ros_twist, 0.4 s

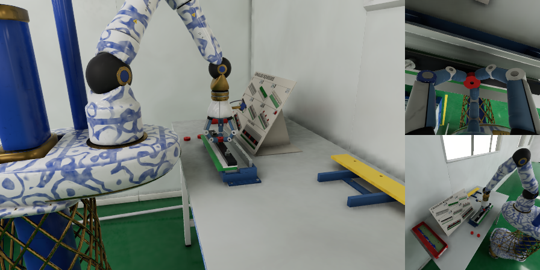R 383 166 73, -2 0 -100, -28 -96 0, 22, tips 0 -20 132, 18 3 132, -14 13 132. Base. Camera 165 -772 406, 16 94 -30, 98 -18 -4

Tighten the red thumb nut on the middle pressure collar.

twist: {linear: {x: 0.002, y: 0.002, z: -0.003}, angular: {x: 0.00, y: 0.01, z: 0.01}}
gripper: {position: 0.007}
thumb: {thumb_x: 0.000, thumb_y: 0.000, thumb_z: 0.000}
index: {index_x: -0.001, index_y: 0.008, index_z: 0.002}
middle: {middle_x: -0.003, middle_y: -0.007, middle_z: 0.000}
cmd_vel: {linear: {x: 0.000, y: 0.000}, angular: {z: 0.000}}
